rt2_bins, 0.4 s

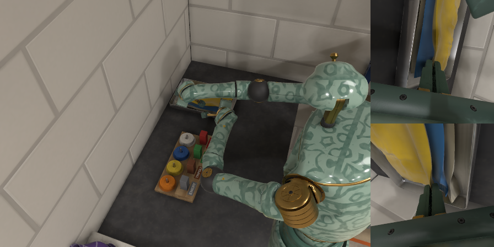R 764 -173 838, 48 -43 -76, -12 83 -55, 2. L 566 -202 839, 45 -69 -57, 9 -60 80, 3. Base. Camera 99 747 1987, 38 -52 -77, -85 -53 -5

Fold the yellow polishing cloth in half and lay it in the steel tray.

0 128 130 126 125 127 128 255 128 130 126 128 128 128 243 128 128 128
